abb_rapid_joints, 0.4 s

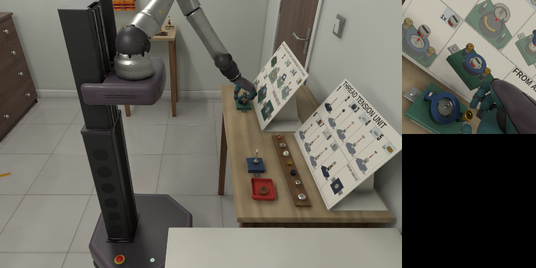R joints -66 67 -35 103 -16 -9 72, 502 268 865, 0 0 -100, 100 2 0, 16, tips 17 25 106, 17 68 108, 6 44 74, -10 40 66, -22 39 59. Torso joints 806. Base. Camera 306 -1030 1563, -1 82 -57, 100 1 1
MoveAbsJ [-65.8,66.7,-35.3,102.8,-16.2,-8.9,72.2], vmax, fine, tool0;
g_MoveTo 16.3;
Set_thumb [16.7,24.9,106.0];
Set_index [17.2,68.5,107.6];
Set_middle [6.3,43.8,74.0];
Set_ring [-9.8,40.0,65.7];
Set_little [-21.5,38.8,59.3];
Set_torso [805.9];
Set_base [0.0,0.0,0.0];

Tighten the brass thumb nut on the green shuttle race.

MoveAbsJ [-65.2,66.7,-35.3,103.0,-18.0,-11.6,70.3], vmax, fine, tool0;
g_MoveTo 12.6;
Set_thumb [17.7,29.9,106.0];
Set_index [18.2,64.5,107.6];
Set_middle [6.3,43.8,73.3];
Set_ring [-9.9,39.9,65.7];
Set_little [-21.0,38.8,59.5];
Set_base [-0.2,0.0,0.0];
